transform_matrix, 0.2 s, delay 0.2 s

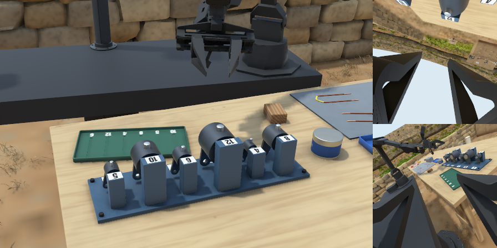R 262 -272 197, 36 93 -8, 91 -36 -20, 66. L 520 177 197, 94 -20 -27, 20 98 -5, 40. Camera 1215 -41 480, -86 20 -48, 22 97 1
right matrix: 0.212 0.910 0.356 0.262 0.004 -0.365 0.931 -0.272 0.977 -0.196 -0.081 0.197; gripper: 0.066
left matrix: -0.277 0.197 0.940 0.520 0.009 0.979 -0.203 0.177 -0.961 -0.047 -0.273 0.197; gripper: 0.040

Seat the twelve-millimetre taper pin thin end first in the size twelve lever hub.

left matrix: -0.242 0.220 0.945 0.501 -0.022 0.973 -0.232 0.181 -0.970 -0.077 -0.230 0.229
